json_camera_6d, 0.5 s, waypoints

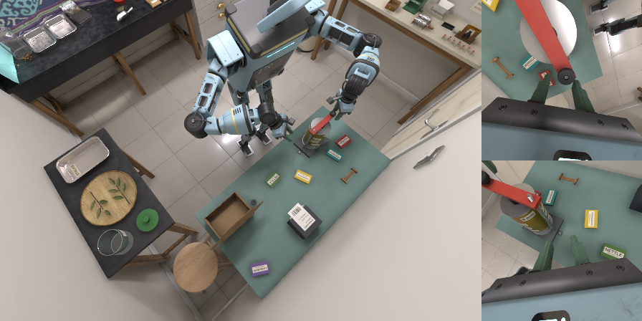R 243 -121 1062, 64 39 66, -19 92 -35, 34. L 479 -234 1085, 2 37 93, -2 -93 37, 42. Base. Camera 1168, -2 -37 -93
{"right": {"position": [0.243, -0.121, 1.062], "rotation": [0.741, -0.103, -0.663, -0.188, 0.917, -0.352], "gripper": 0.034}, "left": {"position": [0.479, -0.234, 1.085], "rotation": [-1.000, 0.024, 0.014, -0.017, -0.928, 0.371], "gripper": 0.042}, "base": [0.000, 0.000, 0.000]}

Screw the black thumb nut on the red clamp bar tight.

{"right": {"position": [0.243, -0.122, 1.062], "rotation": [0.741, -0.104, -0.663, -0.188, 0.917, -0.353], "gripper": 0.034}, "left": {"position": [0.463, -0.237, 1.086], "rotation": [-1.000, 0.024, 0.015, -0.017, -0.928, 0.372], "gripper": 0.042}, "base": [0.000, 0.000, 0.000]}
